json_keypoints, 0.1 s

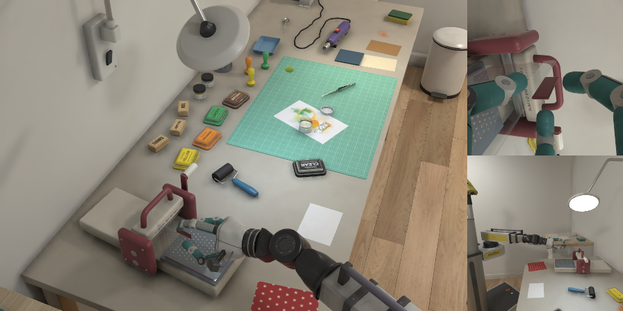R 371 -674 939, 65 -72 -26, -33 -57 75, 38, tips 0 -27 146, 23 13 146, -23 14 146. Camera 576 77 1822, -29 -70 -65, -92 39 0
{"arm": {"points": [293.2, -588.0, 970.8, 380.2, -657.5, 917.6, 361.0, -690.6, 960.8], "thumb": [0.0, -26.8, 146.4], "index": [23.2, 13.3, 146.4], "middle": [-23.3, 13.6, 146.4]}}

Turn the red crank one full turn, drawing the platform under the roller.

{"arm": {"points": [277.9, -601.0, 969.3, 366.4, -669.2, 916.7, 341.9, -705.6, 954.9], "thumb": [0.0, -26.9, 146.4], "index": [23.6, 13.4, 146.5], "middle": [-22.7, 13.2, 146.1]}}
